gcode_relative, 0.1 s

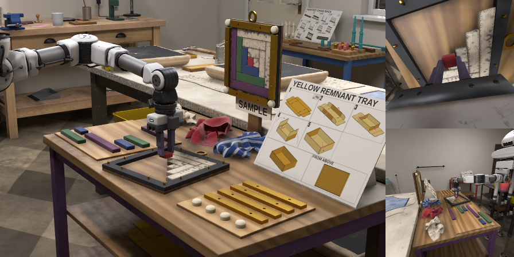R 684 -244 65, 0 -1 -100, 98 19 0, 31. Base. Camera -234 -1726 642, 54 79 -28, 83 -57 0

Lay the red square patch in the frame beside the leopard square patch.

G91 G1 X-1.4 Y0.9 Z-4.2 A0.0 B0.0 C0.0 S0.0
